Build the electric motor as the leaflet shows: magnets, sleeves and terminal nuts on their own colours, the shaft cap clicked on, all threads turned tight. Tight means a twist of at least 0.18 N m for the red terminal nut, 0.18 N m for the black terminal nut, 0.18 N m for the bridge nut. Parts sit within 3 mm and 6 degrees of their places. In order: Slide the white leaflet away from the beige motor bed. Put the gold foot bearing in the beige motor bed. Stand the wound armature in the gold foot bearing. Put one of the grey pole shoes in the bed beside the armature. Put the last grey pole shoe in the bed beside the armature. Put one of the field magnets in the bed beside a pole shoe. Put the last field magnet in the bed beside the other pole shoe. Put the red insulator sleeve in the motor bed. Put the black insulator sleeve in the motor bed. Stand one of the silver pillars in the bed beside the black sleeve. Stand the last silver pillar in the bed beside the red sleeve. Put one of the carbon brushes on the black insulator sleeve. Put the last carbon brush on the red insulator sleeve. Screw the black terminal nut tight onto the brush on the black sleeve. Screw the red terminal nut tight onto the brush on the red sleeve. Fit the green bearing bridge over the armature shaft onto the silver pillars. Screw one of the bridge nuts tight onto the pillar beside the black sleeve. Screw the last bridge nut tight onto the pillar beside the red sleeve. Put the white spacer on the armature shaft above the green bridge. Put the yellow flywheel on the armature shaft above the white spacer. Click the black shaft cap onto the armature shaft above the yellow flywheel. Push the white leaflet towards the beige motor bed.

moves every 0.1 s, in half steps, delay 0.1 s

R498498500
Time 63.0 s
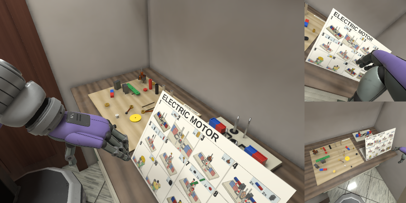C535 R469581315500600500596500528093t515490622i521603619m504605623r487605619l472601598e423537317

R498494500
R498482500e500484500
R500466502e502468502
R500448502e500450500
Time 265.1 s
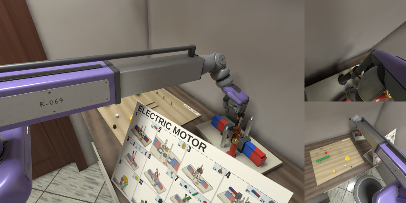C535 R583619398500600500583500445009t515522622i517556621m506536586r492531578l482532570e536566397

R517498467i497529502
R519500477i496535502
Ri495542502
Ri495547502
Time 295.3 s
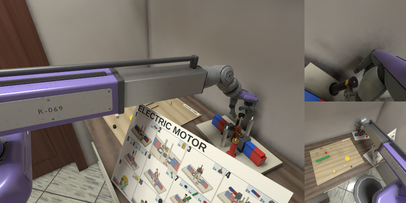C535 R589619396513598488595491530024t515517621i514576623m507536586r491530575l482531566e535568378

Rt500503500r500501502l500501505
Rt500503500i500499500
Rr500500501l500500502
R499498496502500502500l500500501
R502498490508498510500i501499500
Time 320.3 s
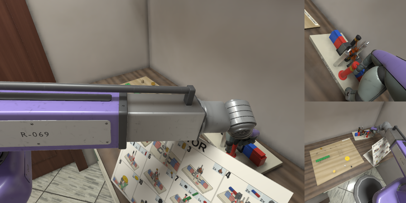C535 R564619354500600500570500572017t515521622i515571623m507536587r491531578l481532570e523566327

R504498533i500502500
R519498528i499504500
R530498516
R535498501i498508501
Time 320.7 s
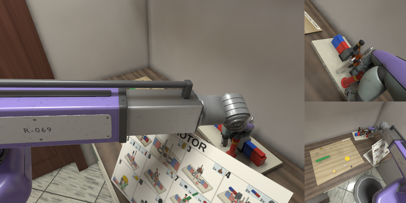C535 R564619360500600500569500572015t515521622i517567622m507536587r491531578l481532570e523566333

R536498484i498509501
R528500473i498507500
R511500465
R493498464i499499500
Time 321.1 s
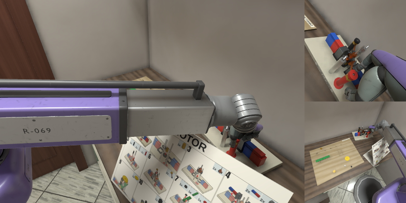C535 R570619358500600500569500572021t515521622i514578623m507536587r491532578l481532570e529566332

R479498470i500497500
R469498480i501495500
R462498495i501493500
R461498513i502491499
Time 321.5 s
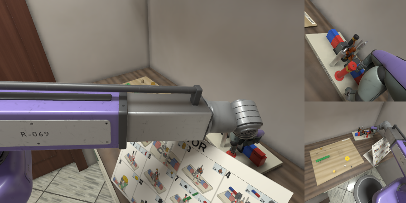C535 R567619352500600500570500572022t515521622i513580623m507536587r491531578l481532570e526566327

R468498530i502492499
R482498539i501497499
R504498533i500501500
R519498528500498500500i500503501
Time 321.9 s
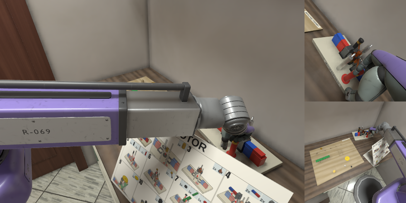C535 R563619358500600500570500572017t515521622i516570622m507536587r491532578l481532570e521566330

R528500516i500504501
R534500503i499507501
R533500486i498508501
R528498471i497507500
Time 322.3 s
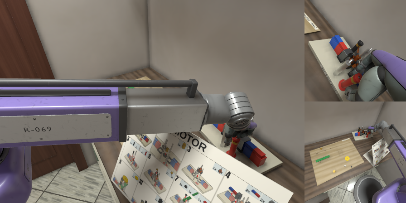C535 R567619361500600500569500573018t515521622i517573623m507536587r491532578l481532570e526566334

R513498462i497502500
R497498463i499498500
R488498467i500496500
R492498468i500495500
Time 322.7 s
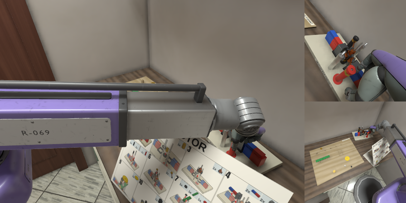C535 R570619355500600500569500572022t515521622i514580623m507536587r491532578l481532570e529566329

R503498482i501492500
R518498503i501496500
R522500525i501499500
R516500536
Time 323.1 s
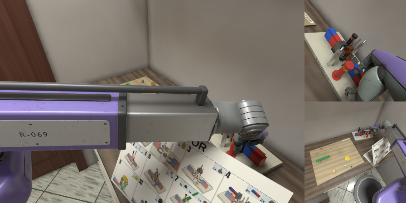C535 R571619353500600500569500572018t515521622i515573623m507536587r491532578l481532570e529566326

R503498539
R491496537
R486498530
R489498516
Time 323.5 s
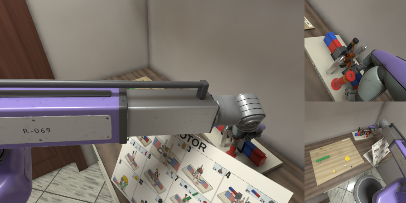C535 R572619360500600500569500572019t515521622i515574623m507536587r491532578l481532570e531566332

hold
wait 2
R498498498
R497498493
R496498487
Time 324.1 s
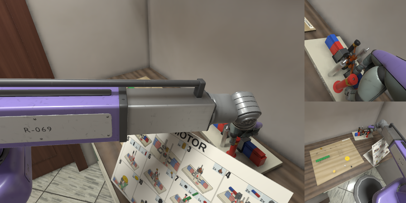C535 R571619361500600500569500572019t515521622i515574623m507536587r491532578l481532570e530566334

R497498485
R497498485
R496498487
R497498485
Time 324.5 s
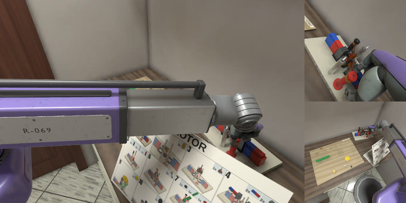C535 R570619359500600500569500572019t515521622i515575623m507536587r491532578l481532570e529566332

R497498485i500497500
R497498485i500495500
R497498485i500493500
R492498486i501491500
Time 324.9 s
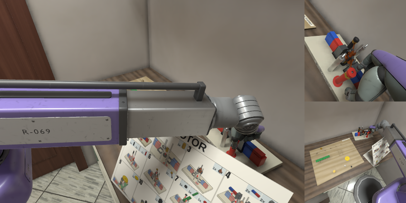C535 R570619357500600500569500572021t515521622i514579623m507536587r491532578l481532570e529566330

R490500488
R488500488i501491499
R486498489i502488499
R483498491i502487499
